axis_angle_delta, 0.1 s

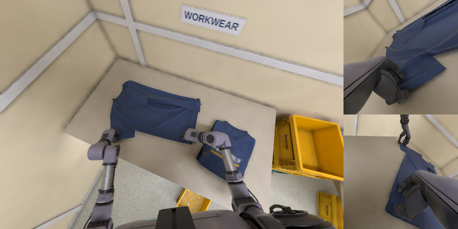R 326 -129 16, 2 2 -100, 45 89 3, 32, tips 15 25 124, 23 73 125, 5 72 125, -13 71 122, -33 71 109. L 400 349 15, 3 1 -100, -100 -8 -3, 32, tips 15 -24 124, 23 -71 125, 5 -71 125, -13 -71 122, -33 -71 109. Base. Camera 216 -6 802, 36 -4 -93, -11 -99 0

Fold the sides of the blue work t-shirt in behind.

right position: -0.2 -0.2 -0.3; rotation: -0.51 0.75 0.42 0.1; gripper: 2.3; thumb: 0.1 1.0 -0.2; index: -0.1 -0.6 -0.1; middle: 0.0 -0.3 -0.1; ring: 0.0 -0.2 0.0; little: 0.1 -0.3 0.0
left position: -0.2 -0.1 -0.3; rotation: -0.15 0.99 0.08 0.2; gripper: 2.3; thumb: 0.0 -1.0 -0.2; index: -0.1 0.5 -0.1; middle: 0.0 0.2 0.0; ring: 0.1 0.6 0.0; little: 0.1 0.5 0.0
base: 0.0 0.0 0.0
